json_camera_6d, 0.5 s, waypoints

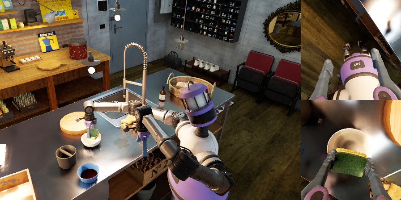R -418 229 1714, -4 86 51, 15 -49 86, 73. L -45 242 1257, -5 86 51, -29 -50 82, 100. Camera 1190, 5 -86 -51
{"right": {"position": [-0.418, 0.229, 1.714], "rotation": [-0.988, -0.112, 0.107, 0.149, -0.495, 0.856], "gripper": 0.073}, "left": {"position": [-0.045, 0.242, 1.257], "rotation": [-0.957, 0.102, -0.273, -0.286, -0.502, 0.816], "gripper": 0.100}}

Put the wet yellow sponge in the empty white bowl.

{"right": {"position": [-0.420, 0.233, 1.715], "rotation": [-0.988, -0.117, 0.096, 0.142, -0.497, 0.856], "gripper": 0.073}, "left": {"position": [-0.044, 0.242, 1.257], "rotation": [-0.957, 0.102, -0.273, -0.286, -0.502, 0.816], "gripper": 0.100}}
